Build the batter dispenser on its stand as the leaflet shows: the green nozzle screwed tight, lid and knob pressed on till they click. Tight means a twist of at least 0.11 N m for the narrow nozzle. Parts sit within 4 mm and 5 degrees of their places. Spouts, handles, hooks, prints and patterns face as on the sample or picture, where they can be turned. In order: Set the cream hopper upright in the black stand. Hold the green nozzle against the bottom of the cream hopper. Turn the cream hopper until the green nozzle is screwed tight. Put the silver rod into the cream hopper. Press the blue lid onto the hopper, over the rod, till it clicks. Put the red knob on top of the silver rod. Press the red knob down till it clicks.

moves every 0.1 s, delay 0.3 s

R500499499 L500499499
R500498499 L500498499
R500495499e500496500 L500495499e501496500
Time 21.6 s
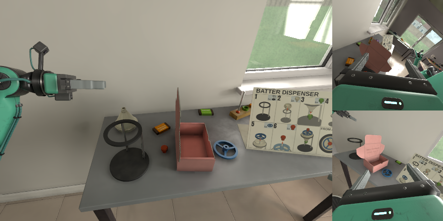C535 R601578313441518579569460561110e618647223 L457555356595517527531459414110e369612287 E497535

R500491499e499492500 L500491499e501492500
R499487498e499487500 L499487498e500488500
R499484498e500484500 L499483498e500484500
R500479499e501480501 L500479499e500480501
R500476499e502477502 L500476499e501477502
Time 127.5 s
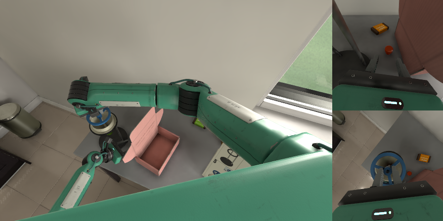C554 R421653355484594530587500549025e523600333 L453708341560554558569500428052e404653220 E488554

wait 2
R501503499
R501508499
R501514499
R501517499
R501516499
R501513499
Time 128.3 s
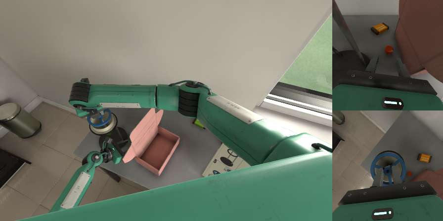C554 R421656355484594530587500549025e523601332 L453708341560554558569500428052e404653220 E488554

R502511500
R501509500
R501513500
R501516501
R501518501
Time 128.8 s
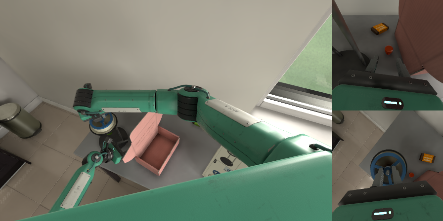C554 R420662355483594530587500549025e522604331 L453708341560554558569501428052e404653221 E488554

R501518501
hold
hold
R502516501
R502517501
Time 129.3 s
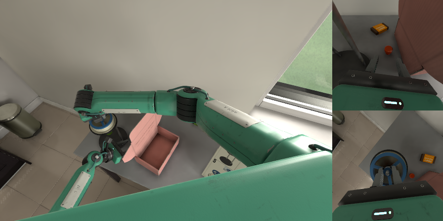C554 R419664356483594531587500549025e521604331 L452709342560554558569501428052e404653222 E488554

R501519501
R501521501
R501522502
R501522502
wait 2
R501520501
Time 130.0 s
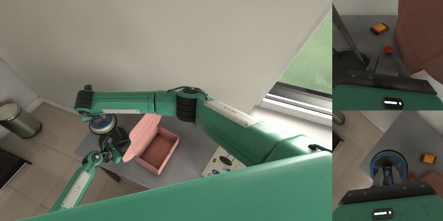C554 R419664357482593531587500549025e520605331 L452708342560555558569501428052e403653223 E488554

R501517501
R501511500
R502505500
R502502499
R502500499499500499517
R502499499
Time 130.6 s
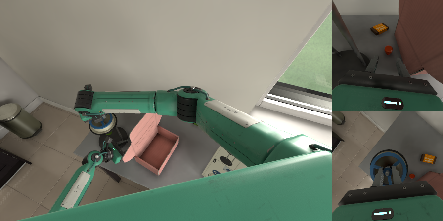C554 R419664356483594531587500549025e521605331 L452708342560555558569501428052e404653222 E488554

hold
hold
hold
hold
hold
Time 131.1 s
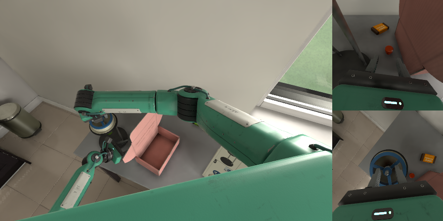C554 R420664355483594530587500549042e523604330 L453708341560554558569500428052e404653220 E488554

R501491499
R502482499
R506470499 L503500501
R513464499 L506502503
R527465499 L510504506
R541471499 L512506508
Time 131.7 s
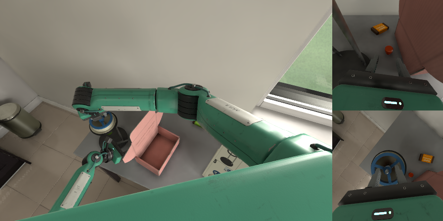C554 R421659355484594530587500549042e523603331 L453708341560554558569500428052e405653220 E488554

R550476499 L515507510
R554479498 L517508511
R556480498500500500500 L515508511
R556481498501500501500 L513508509
R555483498503500504500 L510507508
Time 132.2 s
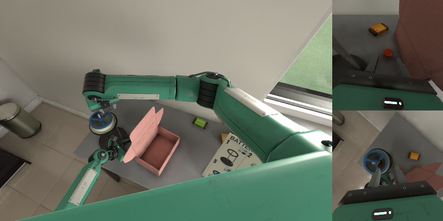C554 R438643355483594530587500549042e538598339 L458712345561554558569500428052e408654225 E488554

R555485497504499506500 L509506506
R554486497505498507500 L508505505
R550487497506498507500 L506504504
R539490498505499506500 L505502503
R526494498503500504500 L502502502
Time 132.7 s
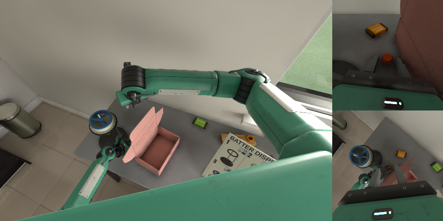C554 R467634354477591534587504550042e569597342 L464716350560554558569500428052e413655231 E488554

R512497498501500502500
hold
L500499499
L500499499500500500460
L501499498500500500460
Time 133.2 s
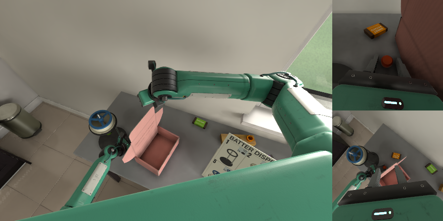C554 R482630353468586539585508551042e590596338 L465717352560555558569501428052e414656233 E488554

L500499498500500500460
L500499499500500500490
L500499500500500500490
L500496499500500500490e503501500
L499493498
L496489495
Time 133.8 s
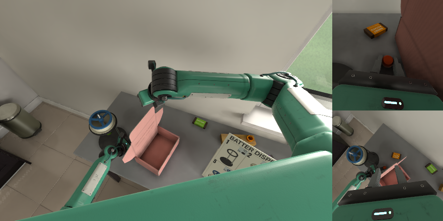C554 R481630353469587539585508551042e591596338 L465717351560555558569500428031e414656233 E488554

L493486492
L491484490
L490485490
L491489491
L494492494
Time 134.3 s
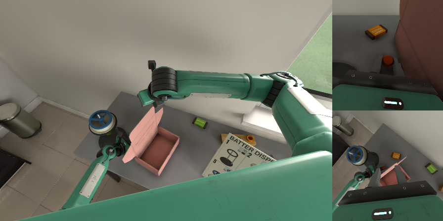C554 R481630353469587539585508551042e591596338 L464713350560555558569500428031e413656230 E488554

hold
L500498498
hold
hold
hold
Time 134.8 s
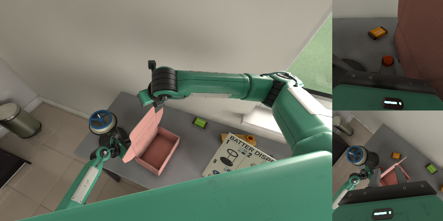C554 R482630354469587539585508551042e591596338 L460708347560555558569500428031e409655226 E488554

hold
hold
R499499499
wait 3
L496497495
L491495490
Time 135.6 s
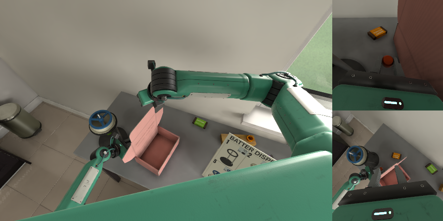C554 R481630354469587539585508551042e590596338 L460708346560555558569500428031e409655226 E488554

L483491483
L477487477
L474482474501500499500
L474477474503500498500e480489471
L476467476505499498500e482488469
L478458477507498497500
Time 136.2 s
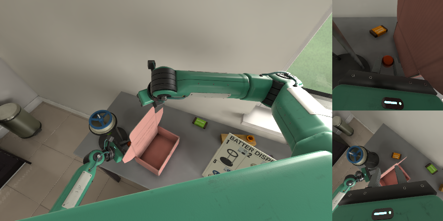C554 R481630353469587539585508551042e590596338 L453705340560555558569500428031e403652219 E488554

L480451479508497495500
L481448481509497494500
L481447486508495495500
L480447492505492497500e490486478
L478448502501488498500e496493487
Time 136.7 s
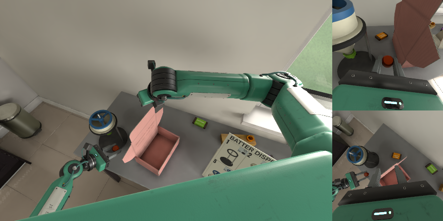C554 R481630354469587539585508551042e591596338 L441687328561546564571503430031e393645202 E488554

L478451512498485499500e504502499
L481459525495484500500e515515517
L483468536493484501500e523525536
L486477544491485503500e524527552
L489483546491487503500e521522560
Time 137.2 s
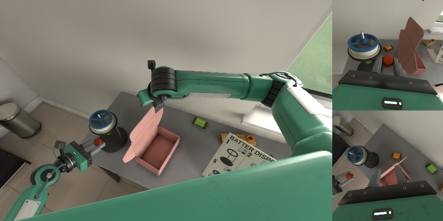C554 R481630354469587539585508551042e591596338 L430660326551540576582503443031e389640192 E488554

L492488537493490503500
L495491523495493502500
R501499497 L498495509
hold
L501499499
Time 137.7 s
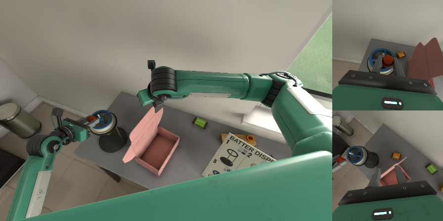C554 R481630354469587539585508551042e590596338 L422649347530553579593500464031e399650215 E488554

hold
hold
hold
hold
hold
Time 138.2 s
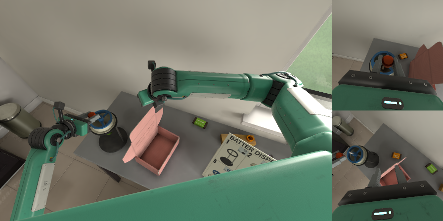C554 R481630353469587539585508551042e591596338 L422648350527555579594500467031e400651220 E488554

hold
L501499499
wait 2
L501499502
L502500506
L502501510
L503502513
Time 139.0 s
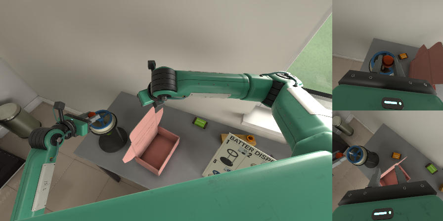C554 R481630353469587539585508551042e591596338 L422648350528554579594500467031e400651220 E488554

L503504513
L503505510
L502507506
L501508502
L500509500
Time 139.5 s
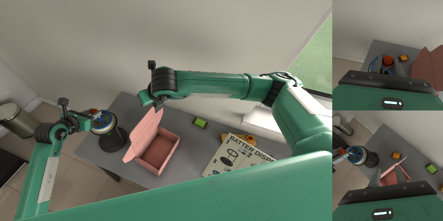C554 R481630353469587539585508551042e591596338 L423649356528554579594500467031e401652225 E488554

L500509499
L500509499
L501509499
L501508499
L501511500
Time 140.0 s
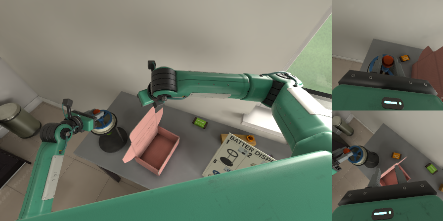C554 R481630353469587539585508551042e591596338 L423654358528554579594500467031e402652225 E488554

L501512500
L500513500
L500513500
L500513500497500501500
hold
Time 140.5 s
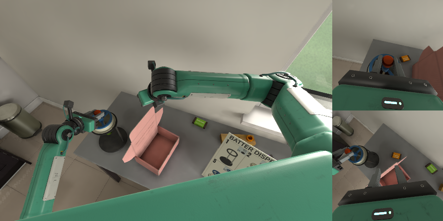C554 R481630354469587539585508551042e590597339 L423655359528553580594500467031e402652226 E488554

hold
L501515500
L501517500
L501520500
L501523500
L501525501
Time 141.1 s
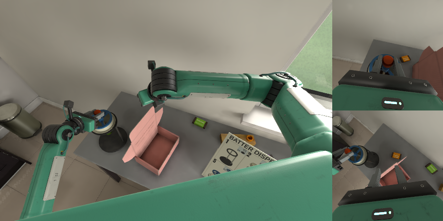C554 R481630354469587539585508551042e590597339 L423655359527552581595501467031e402652226 E488554

L501523501
L501520500
L501519500
hold
hold
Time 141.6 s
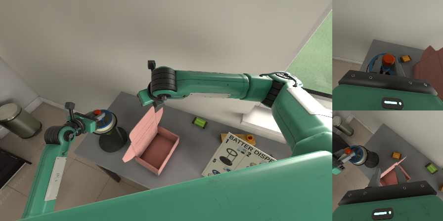C554 R481630355469587539585508551042e590597339 L423657360527551581595501467031e402653226 E488554

L501516500
L501514500
L501509499
L501504499
L501502499
L501500499498500501513
L500499499
hold
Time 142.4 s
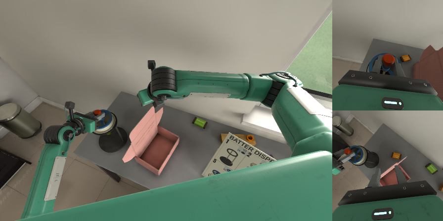C554 R481630354469587539585508551042e590596338 L423657359527553580595500467031e403652225 E488554

L501499498
hold
hold
hold
hold
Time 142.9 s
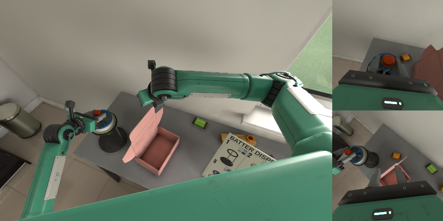C554 R481630353469587539585508551042e591596338 L423657358527555579595501467044e403652225 E488554

hold
L500500499
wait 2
L500499498
hold
L500498499
L500494499
L501488499
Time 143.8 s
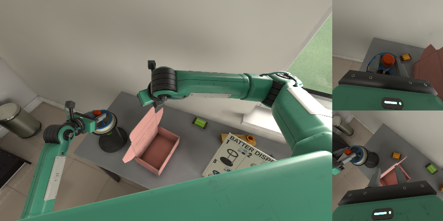C554 R481630353469587539585508551042e591596338 L423657358527555579595501467044e403652225 E488554

L501480499
L501475499500500500460
L500477498500500500460
L500482497500500500460
L499489496500500500478
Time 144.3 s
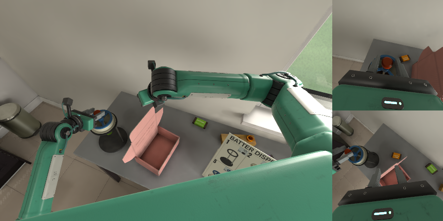C554 R481630353469587539585508551042e591596338 L423651358527555579595501467044e402652226 E488554

L499494496
L499499496
L500501496
L500504497
L500506498
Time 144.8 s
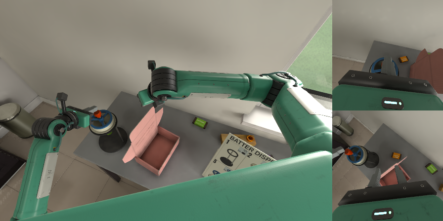C554 R481630353469587539585508551042e591596338 L423645357527555579595501467000e400651228 E488554

L500509498
L501510499
L501510499
L501511499500500500500
L500514499
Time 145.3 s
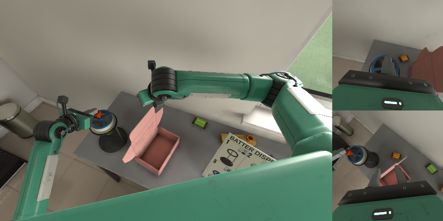C554 R481630353469587539585508551042e591596338 L422648356527555579595500467000e400651226 E488554

L500517500
L500518500
L500519500
hold
hold
